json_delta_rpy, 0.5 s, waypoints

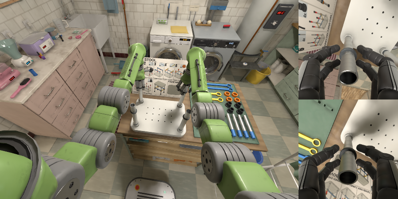R 676 -147 204, 0 0 -100, -52 85 0, 35, tips 19 -26 147, 18 25 146, -18 25 146, -18 -25 147. L 675 153 204, 0 0 -100, -95 -32 0, 35, tips 19 26 147, 18 -25 147, -18 -25 147, -18 26 147. Base. Head 8 52. Camera 111 10 803, 61 8 -79, 14 -99 0

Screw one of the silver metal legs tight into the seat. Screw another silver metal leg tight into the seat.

{"right": {"position": {"x": -0.6, "y": -0.6, "z": -0.1}, "rotation": {"roll": 0.2, "pitch": 0.1, "yaw": 67.0}, "grip": 0.27, "thumb": {"thumb_x": 0.0, "thumb_y": 1.6, "thumb_z": 0.0}, "index": {"index_x": 0.0, "index_y": -0.3, "index_z": 0.0}, "middle": {"middle_x": 0.0, "middle_y": -1.0, "middle_z": 0.0}, "ring": {"ring_x": 0.0, "ring_y": 1.6, "ring_z": 0.0}}, "left": {"position": {"x": 0.1, "y": 0.1, "z": 0.1}, "rotation": {"roll": 0.0, "pitch": -0.2, "yaw": 67.1}, "grip": 0.27, "thumb": {"thumb_x": 0.0, "thumb_y": -2.0, "thumb_z": 0.0}, "index": {"index_x": 0.0, "index_y": 2.0, "index_z": 0.0}, "middle": {"middle_x": 0.0, "middle_y": 1.6, "middle_z": 0.0}, "ring": {"ring_x": 0.0, "ring_y": -2.0, "ring_z": 0.0}}}
